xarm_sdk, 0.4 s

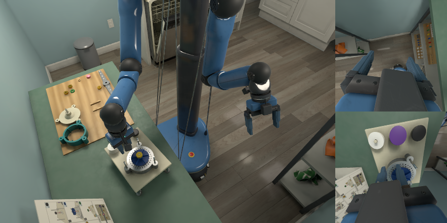R 569 45 162, 0 0 -100, -95 30 0, 28. L 254 497 237, 25 40 -88, 66 -73 -15, 94. Base. Camera 838 447 930, -52 -35 -78, -52 86 -4
right.set_servo_cartesian([568.8, 44.5, 162.2, -179.9, -0.1, -107.4])
right.set_gripper_position(252)
left.set_servo_cartesian([254.1, 497.4, 237.0, -170.6, -26.4, 37.9])
left.set_gripper_position(850)
base.move(0.0, 0.0, 0.0)

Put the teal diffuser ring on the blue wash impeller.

right.set_servo_cartesian([584.3, -60.6, 141.3, -179.9, 0.2, -80.3])
left.set_servo_cartesian([254.6, 496.9, 237.3, -170.5, -26.4, 37.9])
base.move(-0.1, -0.1, 0.0)
